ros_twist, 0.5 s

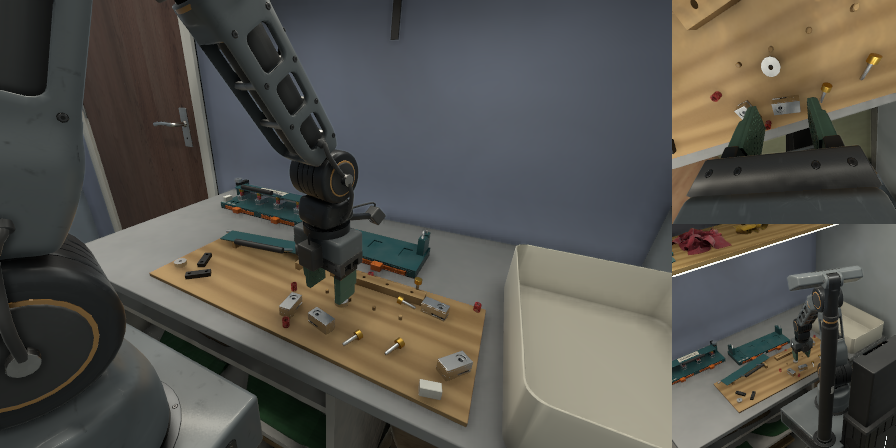R 373 -91 84, 7 -1 -100, -25 -97 0, 54. Base. Camera 11 -287 377, 81 42 -41, 46 -89 1

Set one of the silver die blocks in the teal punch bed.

twist: {linear: {x: -0.033, y: 0.010, z: -0.021}, angular: {x: 0.02, y: 0.10, z: -0.06}}
gripper: {position: 0.054}
cmd_vel: {linear: {x: 0.000, y: 0.000}, angular: {z: 0.000}}
